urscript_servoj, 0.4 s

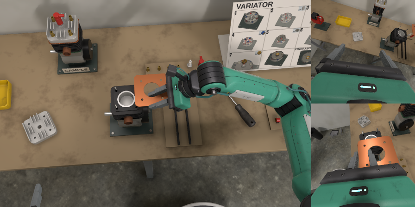R joints 62 39 -41 114 -101 75 1, 599 -92 264, 37 67 -64, 87 -49 0, 30. L joints 50 61 -8 124 -104 92 21, 545 351 363, 72 -29 -63, -37 -93 -1, 110. Torso joints 556. Base. Camera 305 87 1113, 31 -20 -93, -55 -83 -1
servoj([1.0776, 0.6857, -0.7204, 1.9920, -1.7706, 1.3082, 0.0172]) # right
rq_move(186) # right
servoj([0.8806, 1.0631, -0.1338, 2.1694, -1.8118, 1.6045, 0.3629]) # left
rq_move(0) # left
set_torso([0.556])
set_base([0.000, 0.000, 0.0000])

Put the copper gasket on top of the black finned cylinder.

servoj([1.0933, 0.6296, -0.7532, 1.9536, -1.8168, 1.2974, 0.0277]) # right
rq_move(254) # right
servoj([0.8793, 1.0638, -0.1319, 2.1702, -1.8103, 1.6038, 0.3629]) # left
set_base([0.000, 0.000, 0.0004])
